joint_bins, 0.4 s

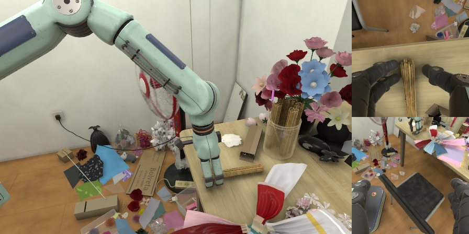R joints 3 24 1 115 25 56 -50, 528 -74 1031, 3 75 -66, 100 2 7, 152, tips 0 -92 177, 15 90 178, -15 90 178. L joints 54 47 21 80 148 -51 135, 548 657 777, 7 7 -100, -68 74 0, 44, tips 0 34 176, 15 -32 178, -15 -33 178. Torso joints 510. Camera 786 193 1346, -50 66 -56, 83 56 -8

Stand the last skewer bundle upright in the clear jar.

128 128 128 128 128 128 128 255 128 128 128 128 128 128 128 128 128 128 129 128 128 128 128 128 73 128 128 128 128 128 128 128 128 128 128
